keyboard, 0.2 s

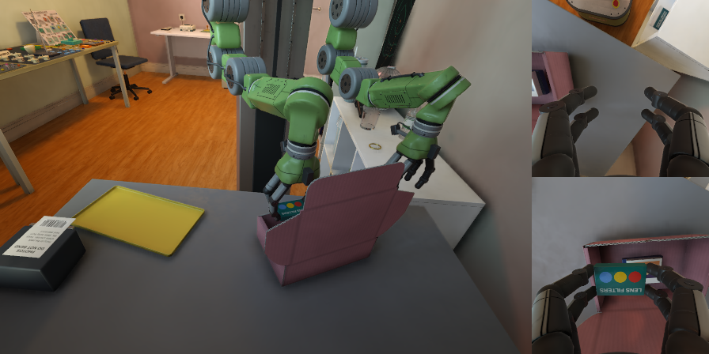R 86 414 475, -1 100 0, 94 1 33, 68, tips 19 -42 146, 18 42 146, -18 42 146, -18 -42 146. L 393 400 578, 0 100 0, 93 0 38, 66, tips 19 41 147, 18 -41 147, -18 -41 147, -18 41 147. Base. Camera 541, 3 57 82, 100 -6 0

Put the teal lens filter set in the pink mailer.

R> d41 f10 s4 q2 x15
